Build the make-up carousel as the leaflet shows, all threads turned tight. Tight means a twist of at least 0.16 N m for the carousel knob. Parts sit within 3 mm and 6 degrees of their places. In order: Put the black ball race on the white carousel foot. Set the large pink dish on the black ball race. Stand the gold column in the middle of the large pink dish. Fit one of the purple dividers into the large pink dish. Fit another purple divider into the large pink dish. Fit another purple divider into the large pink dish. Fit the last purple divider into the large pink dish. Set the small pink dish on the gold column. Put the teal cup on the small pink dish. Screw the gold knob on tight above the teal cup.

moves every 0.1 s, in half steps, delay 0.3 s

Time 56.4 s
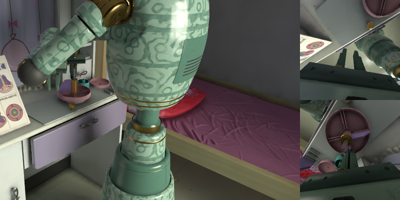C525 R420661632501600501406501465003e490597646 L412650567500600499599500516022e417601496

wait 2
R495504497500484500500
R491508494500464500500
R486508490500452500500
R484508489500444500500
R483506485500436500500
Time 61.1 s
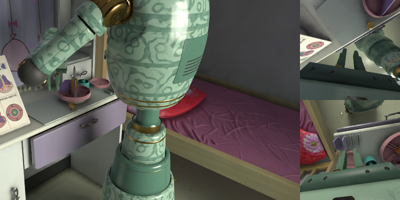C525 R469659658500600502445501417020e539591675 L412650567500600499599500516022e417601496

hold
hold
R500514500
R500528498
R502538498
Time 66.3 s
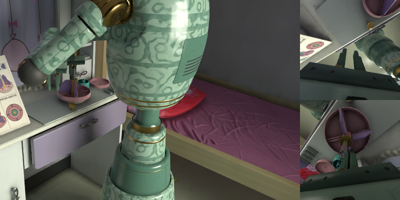C525 R418662631501600501412501453003e488595645 L412650567500600499599500516022e417601496

R487500484500440500500
R488500480500436500500
R492500479500436500500
R494500479498436500500
R496502478498438500500
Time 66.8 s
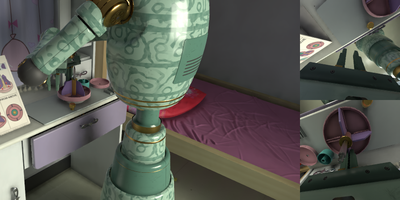C525 R415663627501600502448502415003e484593640 L412650567500600499599500516022e417601496

R496502478500440500500
R500502480500444500500
R503502481500448500500
R503502485498456500500
R504502487498466500500
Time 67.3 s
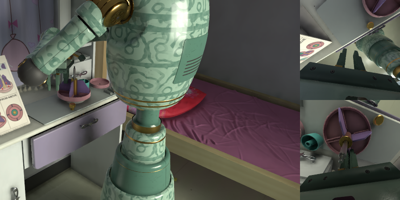C525 R413663622501600502503502400003e482592638 L412650567500600499599500516022e417601496

R503502491500480500500
hold
R502502500
hold
R502502500498500500517
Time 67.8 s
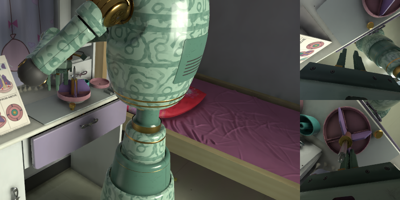C525 R413663618500600502534502406003e482593637 L412650567500600499599500516022e417601496

hold
R500500500500502500500
hold
R500494500
R502478502
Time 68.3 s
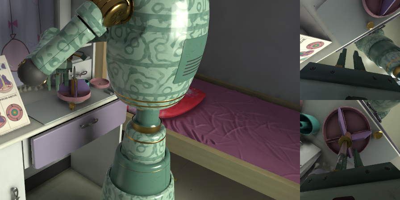C525 R414664618500600501534501406020e482593637 L412650567500600499599500516022e417601496

R500458502
R501432506
R501418516500502500500e499470541
R506436548500514500500
R516468576500526498500
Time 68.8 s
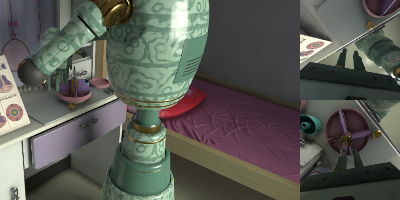C525 R414657619500600501534501406020e482591641 L412650567500600499599500516022e417601496

R543496582500534498500
R568512573500538500500
R586520560500540500500
R593520553500538500500
R594520550500536498500
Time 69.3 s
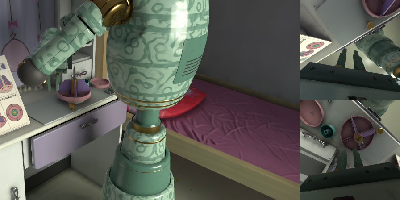C525 R420647634500600502514501401020e492589657 L412650567500600499599500516022e417601496

R594520548500534498500
R594520546500534500500
R594520548500534500500
R594520548500534498500
R592520547500534498500
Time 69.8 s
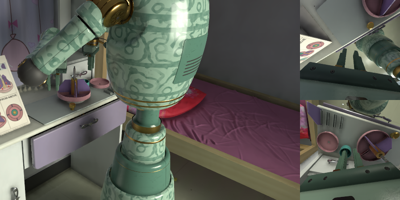C525 R444653648500600501480501402020e516592671 L412650567500600499599500516022e417601496

R587518546500532500500
R581516543500530500500
R562512532500522498500
R540508521500516498500
R520504511
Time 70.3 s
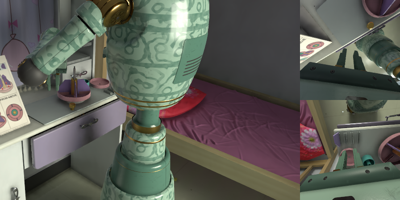C525 R468658661500600502451501413020e540588677 L412650567500600499599500516022e417601496

hold
hold
hold
R502514500
R502530502
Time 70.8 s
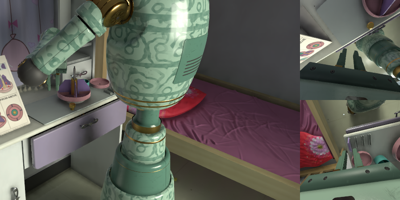C525 R476659665501600501442501418020e545586678 L412650567500600499599500516022e417601496

R502538502
R502540500
R500534498
R500524500
R500510500
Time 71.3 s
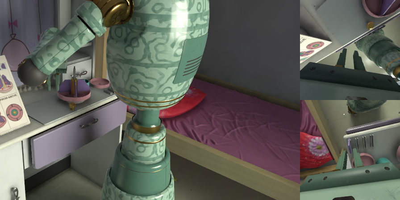C525 R476667666501600501442501418020e544590676 L412650567500600499599500516022e417601496

hold
R500500500
R500500500500500500480
hold
hold
hold
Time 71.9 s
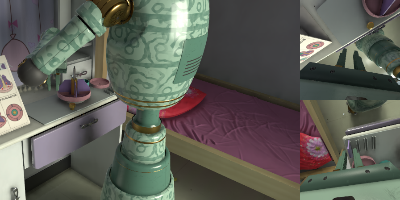C525 R476671666501600501442502418020e544591675 L412650567500600499599500516022e417601496

R502496500
R502480500
R495462497500502500500
R471454485500510500500
R443458467500518500500
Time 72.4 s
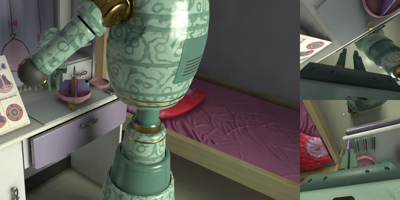C525 R476670665501600501442501418003e544590676 L412650567500600499599500516022e417601496

R423468455500524500500
R414480450500526500500
R410484449500528500500
R408484449500528500500
R408486449500528502500
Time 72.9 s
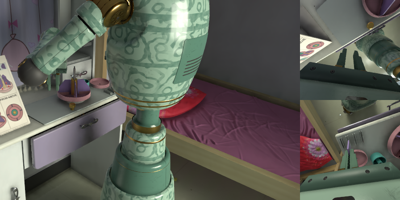C525 R463660658501600501431501428003e530592674 L412650567500600499599500516022e417601496

R409486447500528502500
R410484449500528502500
R410484449500528502500
R414488450500526502500
R423494455500524502500
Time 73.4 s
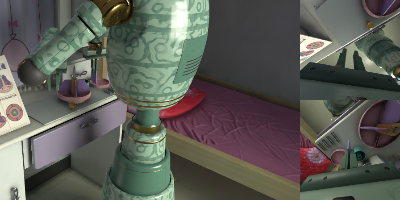C525 R438656644501600501415502448003e505594663 L412650567500600499599500516022e417601496

R448510471500516502500
R476522488
R493520497500502502500
hold
hold
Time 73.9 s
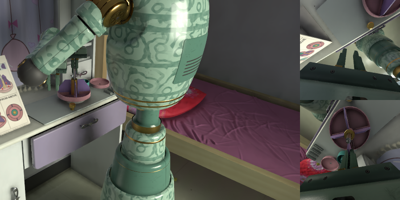C525 R419656633501600501406501466003e489592650 L412650567500600499599500516022e417601496

hold
R503506495
R506512491
R506514491502500500500
R503514495
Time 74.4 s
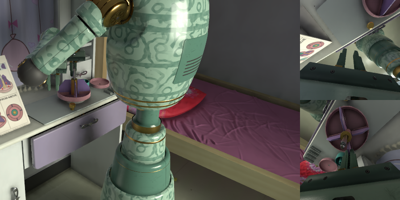C525 R419658633500600501406501467003e489593650 L412650567500600499599500516022e417601496

R502514498
R500516500
R500518500
R502518500500500500500
hold
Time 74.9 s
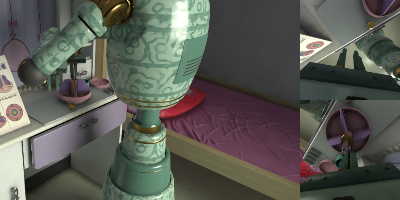C525 R420660632501600502406501467003e489594648 L412650567500600499599500516022e417601496

hold
R502510500
R502502500
R502496500
R502490500
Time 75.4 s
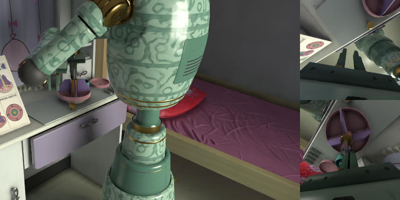C525 R420660632501600502406502466003e489594648 L412650567500600499599500516022e417601496

R502488500
R500494500
hold
hold
R500498500500494500500
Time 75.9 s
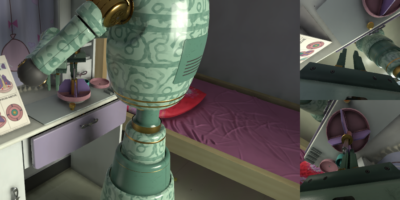C525 R420658632501600502406501467003e489593649 L412650567500600499599500516022e417601496

R498500498500488500500 L502500500
R495502497500482500500
R493502495500478500500
R493502495500480500500
R495502497500482500500
